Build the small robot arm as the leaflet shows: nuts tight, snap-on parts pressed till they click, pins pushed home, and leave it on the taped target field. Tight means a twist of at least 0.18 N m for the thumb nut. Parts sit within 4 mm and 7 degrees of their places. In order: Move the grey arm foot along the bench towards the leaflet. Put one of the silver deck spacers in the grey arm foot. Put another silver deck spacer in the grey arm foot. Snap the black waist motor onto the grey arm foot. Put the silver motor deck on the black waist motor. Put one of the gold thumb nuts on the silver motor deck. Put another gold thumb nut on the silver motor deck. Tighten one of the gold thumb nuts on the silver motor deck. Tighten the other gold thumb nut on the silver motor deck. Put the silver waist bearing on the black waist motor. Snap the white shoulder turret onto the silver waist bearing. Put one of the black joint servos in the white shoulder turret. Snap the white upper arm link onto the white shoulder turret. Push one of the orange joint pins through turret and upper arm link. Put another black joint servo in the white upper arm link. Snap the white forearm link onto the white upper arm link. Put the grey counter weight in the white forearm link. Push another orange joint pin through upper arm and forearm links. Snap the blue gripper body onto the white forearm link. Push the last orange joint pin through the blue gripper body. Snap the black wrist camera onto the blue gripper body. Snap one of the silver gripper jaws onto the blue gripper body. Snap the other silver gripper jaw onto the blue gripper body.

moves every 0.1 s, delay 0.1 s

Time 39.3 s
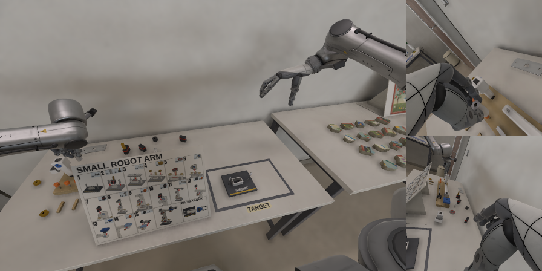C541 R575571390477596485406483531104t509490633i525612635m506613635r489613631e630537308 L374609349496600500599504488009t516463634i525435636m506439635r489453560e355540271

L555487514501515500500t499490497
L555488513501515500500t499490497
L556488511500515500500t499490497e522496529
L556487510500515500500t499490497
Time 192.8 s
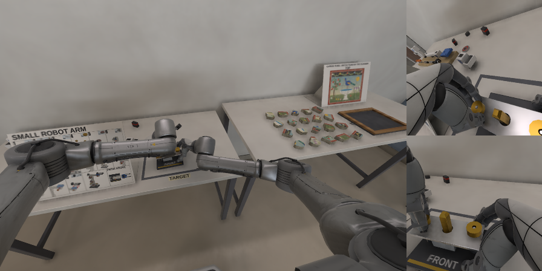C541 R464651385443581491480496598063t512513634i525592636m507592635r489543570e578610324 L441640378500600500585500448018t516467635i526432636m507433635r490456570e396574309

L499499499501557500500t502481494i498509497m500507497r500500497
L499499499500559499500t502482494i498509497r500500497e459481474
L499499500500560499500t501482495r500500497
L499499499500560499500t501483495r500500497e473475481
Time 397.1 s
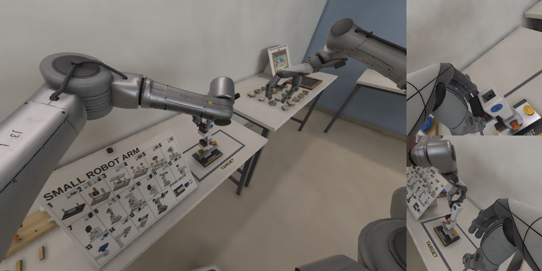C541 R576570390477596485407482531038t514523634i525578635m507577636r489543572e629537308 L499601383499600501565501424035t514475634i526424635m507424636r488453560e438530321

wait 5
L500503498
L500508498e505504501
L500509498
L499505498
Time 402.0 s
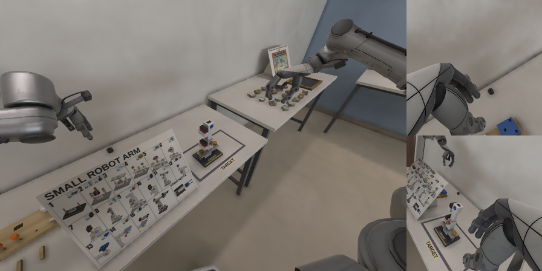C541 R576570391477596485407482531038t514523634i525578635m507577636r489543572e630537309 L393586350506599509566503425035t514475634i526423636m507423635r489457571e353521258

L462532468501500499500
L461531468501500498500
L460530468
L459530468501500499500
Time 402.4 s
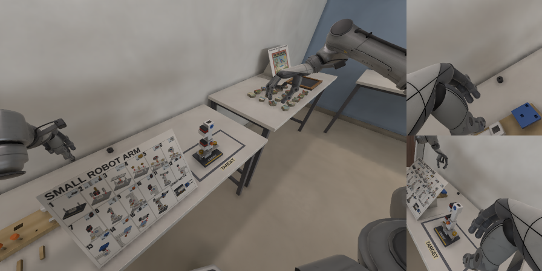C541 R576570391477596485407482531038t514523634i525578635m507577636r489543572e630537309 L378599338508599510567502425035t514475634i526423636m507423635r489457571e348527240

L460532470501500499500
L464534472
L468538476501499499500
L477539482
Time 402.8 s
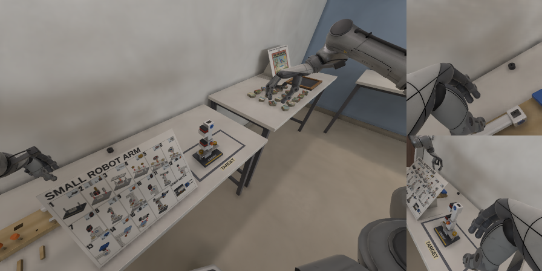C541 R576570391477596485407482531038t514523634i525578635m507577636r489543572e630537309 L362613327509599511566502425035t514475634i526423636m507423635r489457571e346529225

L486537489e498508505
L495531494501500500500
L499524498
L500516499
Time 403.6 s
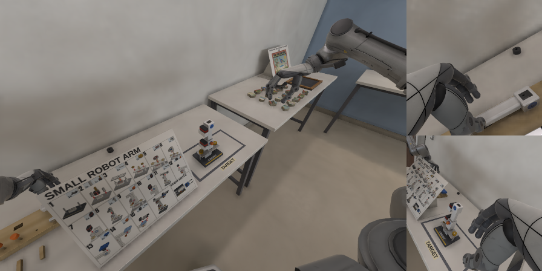C541 R576570391477596486407482531038t514523634i525578635m507577636r489543572e630537309 L357630323509599513567503426035t514475634i526423636m507423635r489457571e345533226

hold
hold
L501500500
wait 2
L500499500
hold
L500501499
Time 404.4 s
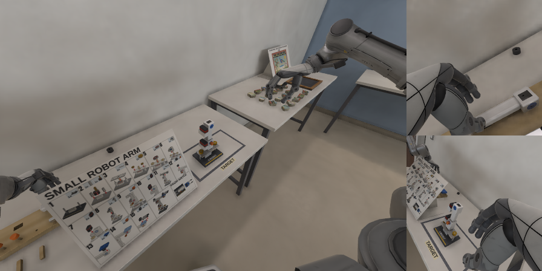C541 R576570391477596485407482531038t514523634i525578635m507577636r489543572e630537309 L357630323509599513567503426035t514475634i526423636m507423635r489457571e345534226

L500510499
L499520499
L499526499
L499526499
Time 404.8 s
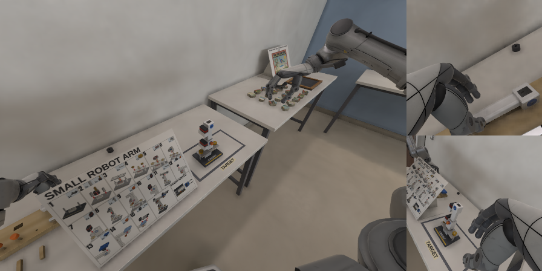C541 R576570391477596486407482531038t514523634i525578635m507577636r489543572e630537309 L357636323509599512567503426035t514475634i526423636m507423635r489457571e345536228

L500523499
L500517498t500499500i500503499m500501500
L500509498500501500500t501496500i500506499m500505500
Li500505500
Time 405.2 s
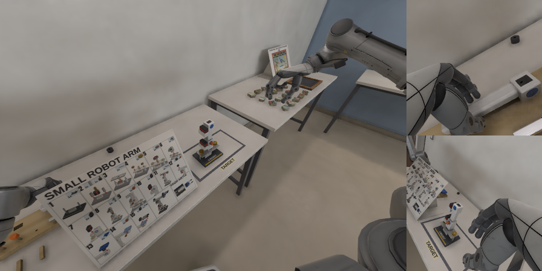C541 R576570391477596485407482531038t514523634i525578635m507577636r489543572e630537309 L357645323509599512567503426034t514475634i526425635m507424635r489457571e344541231

Lt501496500i500504500m500505500
Lt500497500i500504500m500505500
Lt500497500i500505500m500505500
Lt500502500i500499500m500505500
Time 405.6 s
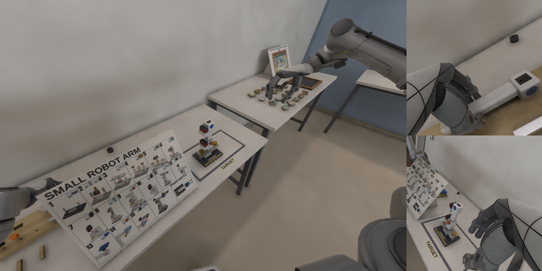C541 R576570391477596485407482531038t514523634i525578635m507577636r489543572e630537309 L357645323510599512566503425024t515471634i526430635m507430635r489457571e344542232

Lt500495499i499502499m500502499
L501499499t502482495i499507497m500507496r500500497
L501494499t503471490i498513496m499511494
L501488499t503471489i498514496m499513494r500500497
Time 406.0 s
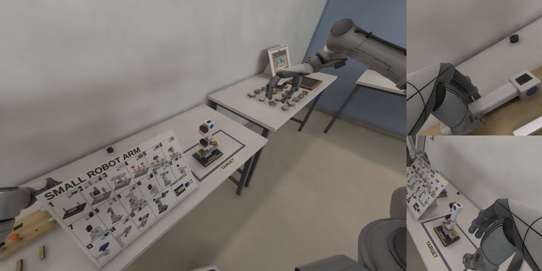C541 R576570391477596485407482531038t514523634i525578635m507577636r489543572e630537309 L357645323510599512566503425021t515469634i525431635m507431635r489457570e344542231

L500482499t503471489m499514494r500500497
L500479499t503472490i498515495r500500497
L500479500t502472490r500500497
L500481500t502472490r500499497
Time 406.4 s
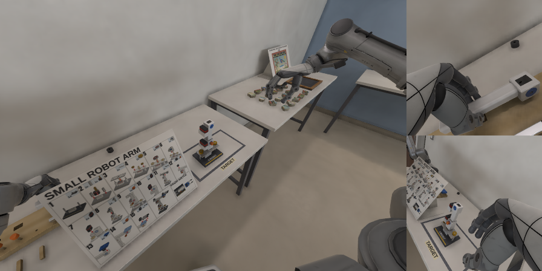C541 R576570391477596485407482531038t514523634i525578635m507577636r489543572e630537309 L357638323510599512566503425020t516468633i525431635m507432635r489457566e345538229

L500488499t502472489r500499497
L500495499t502472489r500499497
Lt502472489
Lt502472490r500499498
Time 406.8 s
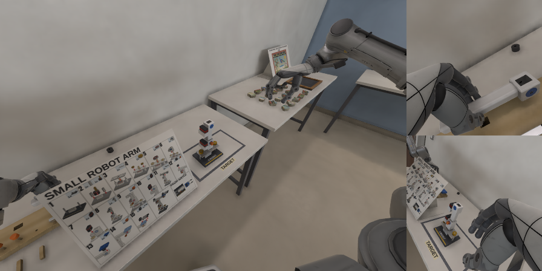C541 R576570391477596485407482531038t514523634i525578635m507577636r489543572e630537309 L357634323510599512566503425020t516468633i525431635m507432635r489455562e345536227

L500497499t502472490
L500486499t502472490r500499499e501491498
L501472499501499499500t502472489r499499499
L502458500t502472489
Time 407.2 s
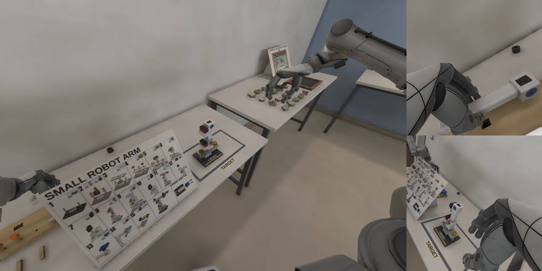C541 R576570391477596485407482531038t514523634i525578635m507577636r489543572e630537309 L357631323510599512566503425020t516468634i525431635m507432635r489454561e345535226

L504449501t502472490
L507444504t502472490
L512443508t502472490
L519446514t502472490
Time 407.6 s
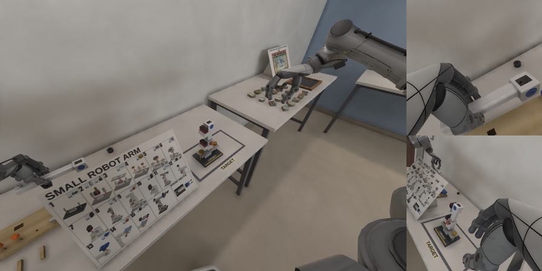C541 R576571391477596485407482531038t514523634i525578635m507577636r489543572e630537309 L359610324510599513567503426020t516468634i525431635m507432635r488454560e347528220

L526453520500501500500t502472490
L535466527t502472490
L542480532t502472490e500498547
L546493534t501472490
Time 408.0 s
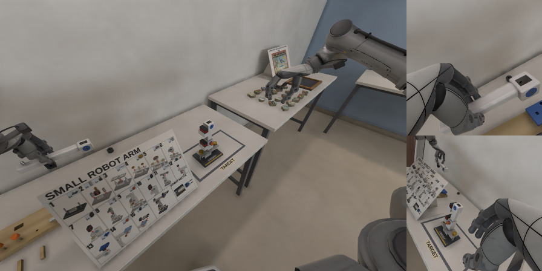C541 R576571391477596486407482531038t514523634i525578635m507577636r489543572e630537310 L370594334511599513566503425020t516468634i525431635m507432635r488454560e347525224

L547500535t501472490
L547502535t501472490
L546498536501500499500t501472490e513503559
L546494535t501472489e518500558
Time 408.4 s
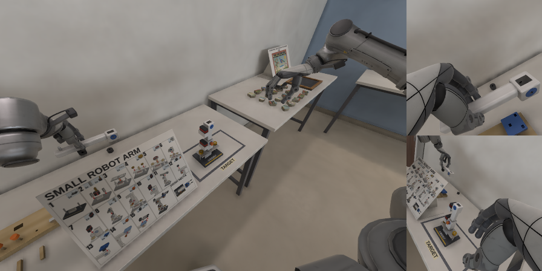C541 R576571391477596485407482531038t514523634i525578635m507577636r489543572e630537309 L390593348511599513566503425020t516468634i525431635m507432635r488454560e349526247

L546490535t501472489e522498556
L545486535t501472489m499513495e525498554
L544483535t501472490e528495550
L544479534t501472490e530493547
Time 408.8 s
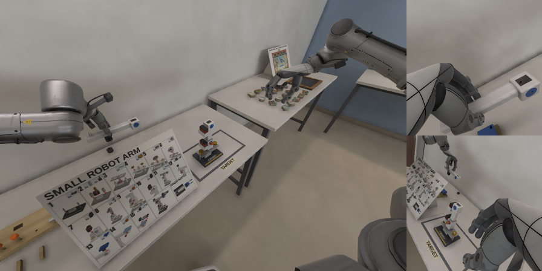C541 R576570391477596485407482531038t514523634i525578635m507577636r489543572e630537309 L408589363511598513567503425020t516468634i525431635m507432635r488454560e357525269

L545478532502501500500t501472490e533492544
L546480530t501472490e535492541
L548483527t501472489
L551486524t501472489
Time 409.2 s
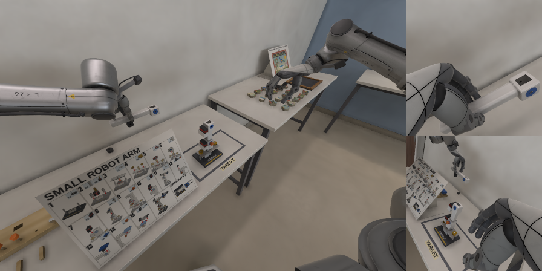C541 R576571391477596485407482531038t514523634i525578635m507577636r489543572e630537309 L427581377511598514566503425020t516468634i525431635m506432635r488454560e370521287

L553489520t501472489
L555493516501500499500t501472490e544498534
L556496512t500472490e546498531
L557499509t500472490e547500529
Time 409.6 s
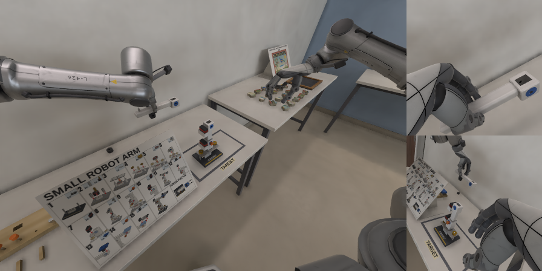C541 R576571391477596485407482531038t514523634i525578635m507577636r489543572e630537308 L449578385512598514566503425020t516468634i525431635m506432635r488454560e387520302

L558501506t500472490e549503527
L559500505t500472490e549502523
L558499504t500472489e550504520
L558494504t500472489e552502517
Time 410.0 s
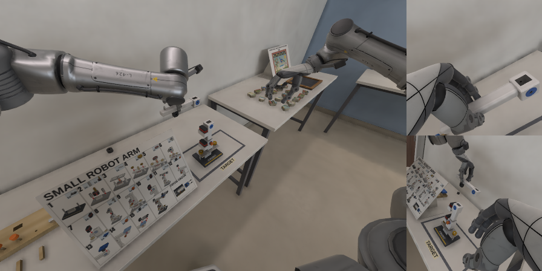C541 R576571390477596485407482531038t514523634i525578635m507577636r489543572e630537308 L473579388512598514566503425020t516468634i525431635m506432635r488454560e406519312

L557491503501500499500t500472490e553501514
L555487502t500472490e552499510
L551489501t500472490e550501507
L539499500t500472490e539506505
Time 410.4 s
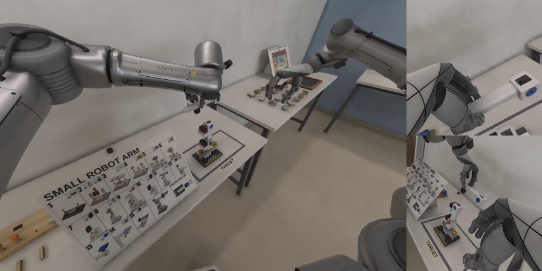C541 R576571390477596485407482531038t514523634i525578635m507577636r489543572e629537308 L497575390512598515566503425020t516468634i525431635m506432635r488454560e427519318

L525511499t500472490e526510504
L511518499t500472490
L503517499t500472489
L499510499t500472489
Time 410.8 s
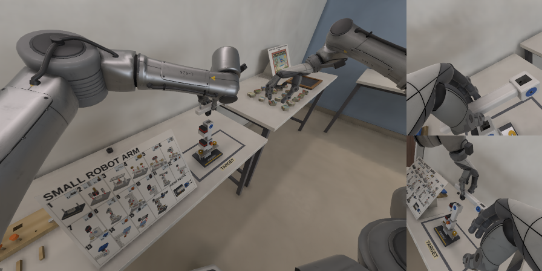C541 R575571390477596485407482531038t514523634i525578635m507577636r489543572e629537308 L506580391512598515566503425020t516468634i525431635m506432635r488454560e438521319

L499503498t499472489
Lt499472490
Lt499473490
Lt499473490
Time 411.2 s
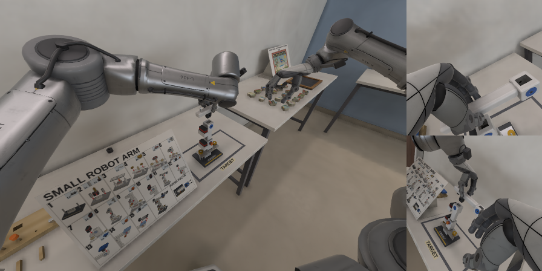C541 R576570390477596485407482531038t514523634i525578635m507577636r489543572e629537308 L506582391512598515566503425020t516468634i525431635m506432635r488454560e438523320

Lt499472490
L498499498t499472490
Lt499472490
L498499498t499472489
Lt499472489
Lt499472489
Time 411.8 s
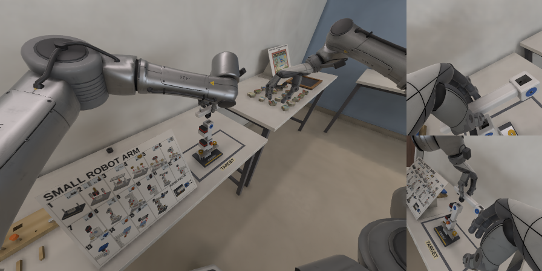C541 R576570390477596485407482531038t514523634i525578635m507577636r489543572e629537308 L506582391512598515566503425020t516468634i525431635m506432635r488454560e438523320

Lt499472490
L500501498501501500500t499473490
L501504496501502500500t498473490
L501508495t498472489
L500509497t498472489
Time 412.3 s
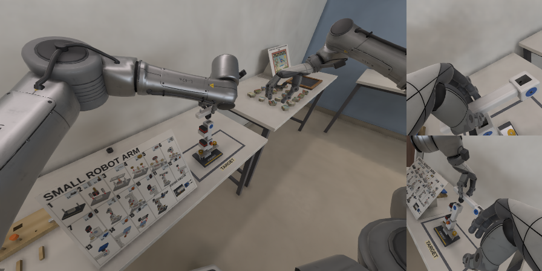C541 R576570390477596485407482531038t514523634i525578635m507577636r489543572e629537308 L506583390512598516565504424020t516468634i525431635m506432635r488454560e438524320

L499509498t498472490
L499507499t498473490
L499506498t498473490
L499505498t498473489
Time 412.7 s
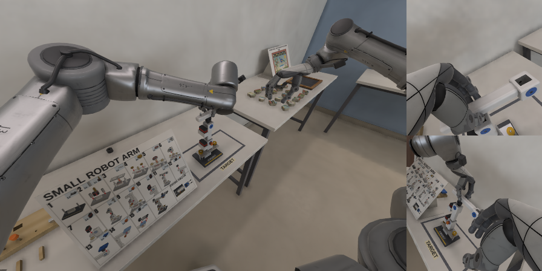C541 R576570390477596485407482531038t514523634i525578635m507577636r489543572e629537308 L507587390513598516565504424020t516468634i525431635m506432635r488454560e437526320

L499503498t498472489
Lt498473489
Lt498473490
Lt498473490
Lt498473490
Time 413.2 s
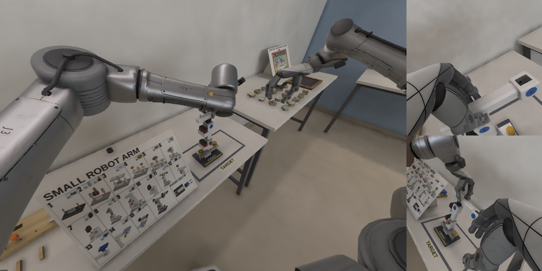C541 R576570390477596485407482531038t514523634i525578635m507577636r489543572e629537308 L507589390513598516565504424020t516468633i525431635m506432635r488454560e437527321

L499502499t498473490
L499509499t497473490
L500513499t497473490
L499513499t497473490
L499508498t497473490e503505501
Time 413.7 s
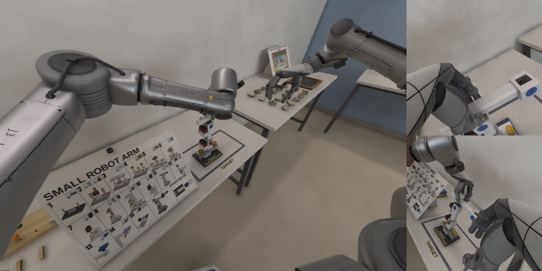C541 R576570390477596485407482531038t514523634i525578635m507577636r489543572e629537308 L507592390513598516565504424020t516468633i525431635m506432635r488454560e437529321

L499503498t497473490e502501500
Lt497473490
Lt497473490
Lt497473490
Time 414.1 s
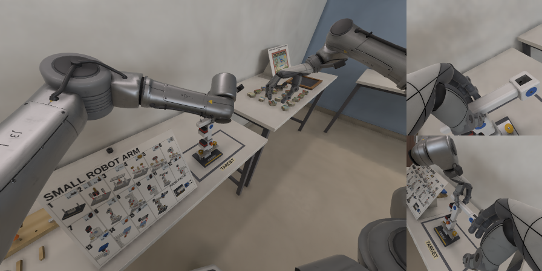C541 R576571390477596485407482531038t514523634i525578635m507577636r489543572e629537308 L507595390513598516565504424020t516468633i525431635m506432635r488454560e438530321

Lt497473490
Lt497473490
L499500499t497473490
L499502499t497473490
L499504498t497473490
L499506498t496473490
L499507499t496473490
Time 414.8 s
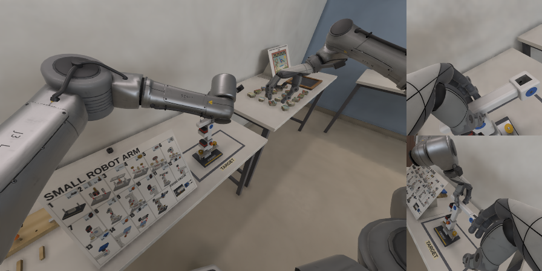C541 R576571391477596486407482531038t514523634i525578635m507577636r489543572e629537309 L507595390513598516565504424020t516468633i525431635m506432635r488454560e438531322

L499507499t496473490
L499506499t496473490
L499503498t496473490
L499500498t496473490
L499496499t496473490
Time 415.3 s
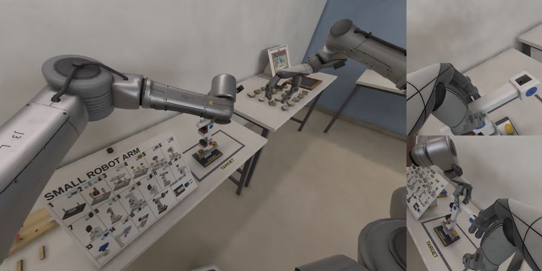C541 R576571391477596485407482531038t514523634i525578635m507577636r489543572e629537309 L507595390513598516565504424020t516468633i525432635m506432635r488454560e438531322

L499495498t496473490
L499495498t496473490
Lt496473490
Lt496473490
Lt496473490
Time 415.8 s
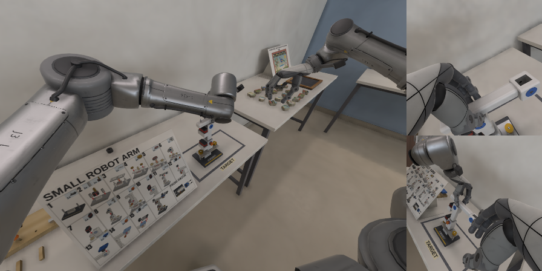C541 R576571390477596485407482531038t514523634i525578635m507577636r489543572e629537308 L507595389513598515565504424020t516468634i525432635m506432635r488454560e438530321

Lt497486496i499508498m500506498
Lt500499500i500501500m500501500
Lt500501500i500499500m500499500
hold
Lt500500499i500499499m500499499
Li500499500m500499500
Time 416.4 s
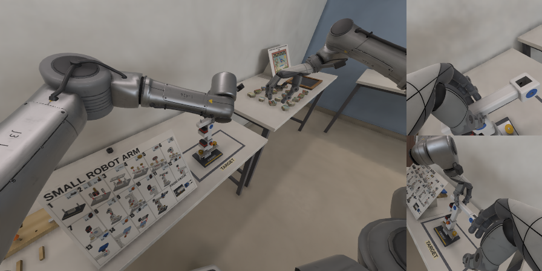C541 R576571390477596485407482531038t514523634i525578635m507577636r489543572e630537308 L507594390513598516565504424024t515471634i525430635m507430636r488454560e438530321

Lt499504500i500495500m500495500r500500501
Lt499505500i500494500m500494500r500502505
Lt499504501i500496500r501503507
Lm500498500r501503507
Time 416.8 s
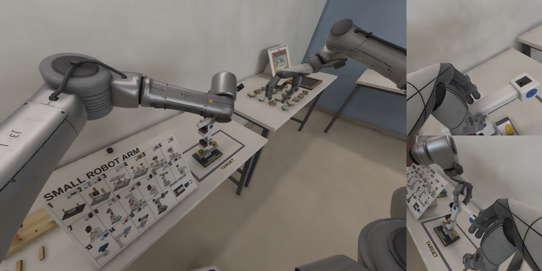C541 R576571390477596485407482531038t514523634i525578635m507577636r489543572e629537308 L507594390513598516565504424033t515474634i525425635m507425635r489455563e438530321

L499493499r501501506
L499481499t500499500r500500504
L489473499t500502500i500497500m500497500
L473475499500499501500r500500501e481484495
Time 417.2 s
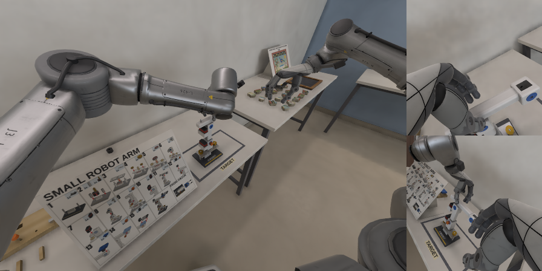C541 R576571390477596485407482531038t514523634i525578635m507577636r489543572e629537308 L507589390513598516565504424035t514475634i525424635m507424635r489457570e437529321

L456485500499498501500r500500501e470489495
L447495501498497501500e463495494
L443503502498497501500t500501500e461501494
L443508502498497502500e462502492
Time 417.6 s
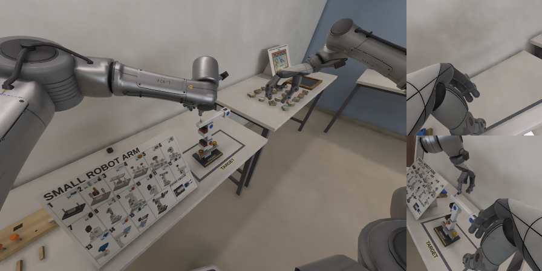C541 R575570391477596485407482531038t514523634i525578635m507577636r489543572e630537309 L489585391511598515567504426040t514477634i525421635m507421635r489457571e425523319

L443509502499497502500
L443510501499497502500
L443512501498497501500
L444512502498497501500e469507489
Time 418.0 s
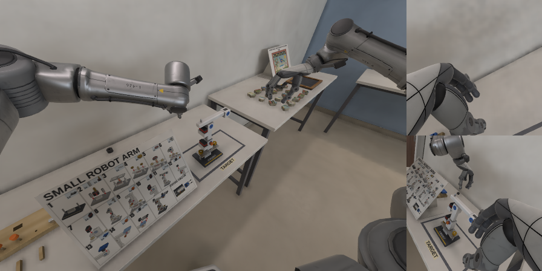C541 R576570390477596485407482531038t514523634i525578635m507577636r489543572e630537308 L465589392508599514570504428041t514478634i525421635m507421635r489457571e408524315

L443513502498496502500e471506488
L444513501498496502500e473506488
L444514501498496502500e474509488
L444515502499497502500e475510488
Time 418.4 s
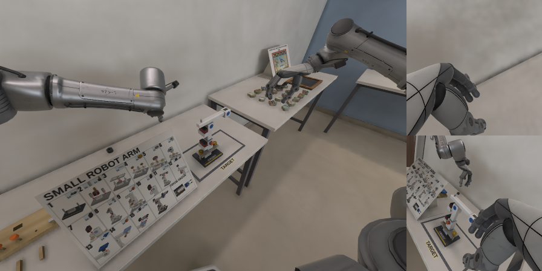C541 R576570390477596485407482531038t514523634i525578635m507577636r489543572e630537308 L442595393506599511573503432041t514478634i525421635m507421635r489457571e395527309

L444516502499497501500e477510488
L444516502499496501500
L444517501498496502500
L445517501498496502500
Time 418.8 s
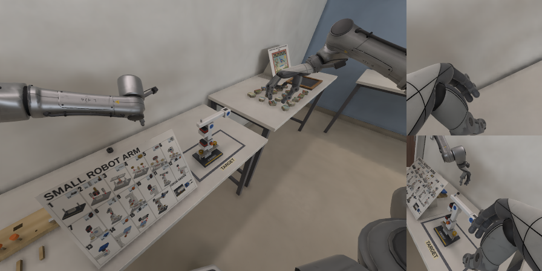C541 R576570391477596485407482531038t514523634i525578635m507577636r489543572e630537308 L420602394503600509576503435041t514478634i525421635m507421635r489457571e385530303

L446519501499497501500e485512491
L445519502499497501500
L446520501499497501500
L447521501499497502500
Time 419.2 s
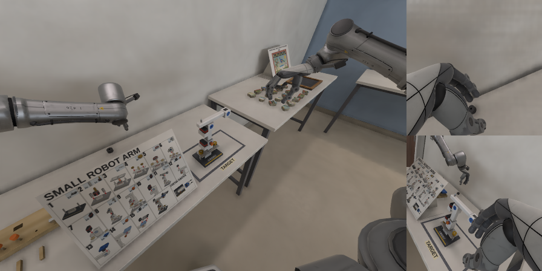C541 R576571391477596486407482531038t514523634i525578635m507577636r489543572e630537308 L397610395501600506579503439041t514478634i525421635m507421635r489457571e378535299

L447523501499497502500e494515497
L448524502499497501500
L451526502499497501500
L456531501499497501500
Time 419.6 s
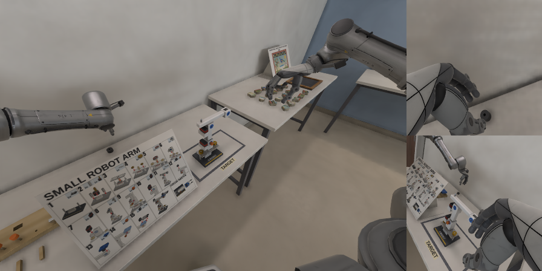C541 R576570391477596486407482531038t514523634i525578635m507577636r489543572e630537308 L376619396500600503581502442041t514478634i525421635m507421635r489457571e374540296

L466533500500497501500
L479533500500498501500
L491529500e509519508
L498524499e508517508
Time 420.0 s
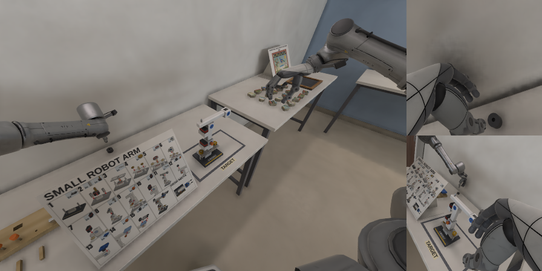C541 R576570391477596486407482531038t514523634i525578635m507577636r489543572e630537308 L364633397499600501583502445041t514478634i525421635m507421635r489457571e374550296

L500515499e506513505
L501508498
hold
hold
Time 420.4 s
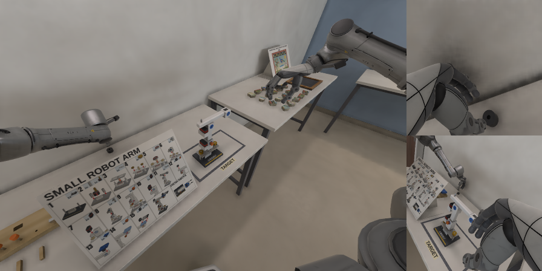C541 R576571390477596485407482531038t514523634i525578635m507577636r489543572e630537308 L364639397498600502583503445041t514478634i525421635m507421635r489457571e375555298

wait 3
L500499499
L501499499
hold
hold
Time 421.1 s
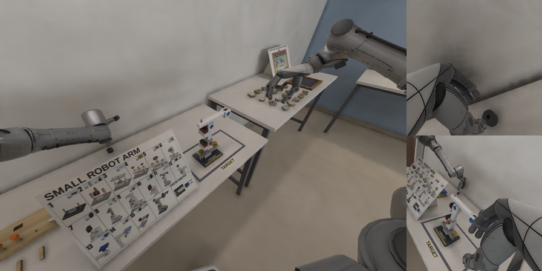C541 R576571391477596485407482531038t514523634i525578635m507577636r489543572e630537308 L364639397498600502583503445041t514478634i525421635m507421635r489457571e375555298

hold
L498510498500499500500
L498521497
L498529497
L499528498500500501500
